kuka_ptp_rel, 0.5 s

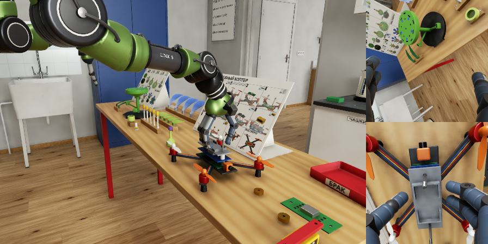R joints -5 8 71 -17 -42 -153, 570 -197 882, -1 0 -100, -98 22 0, 54, tips 0 -36 146, 12 35 146, -12 35 147. L joints 34 0 109 0 -103 0, 482 494 1065, 59 41 -70, -58 -39 -72, 126, tips 0 75 145, 12 -74 147, -12 -74 147. Torso joints 830. Base. Camera 47 -690 1148, 59 76 -27, 79 -62 -1

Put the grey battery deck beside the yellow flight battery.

R: PTP_REL {A1 0.04, A2 0.29, A3 -1.11, A4 -0.28, A5 0.80, A6 0.36}
R: GRIP(54.0)
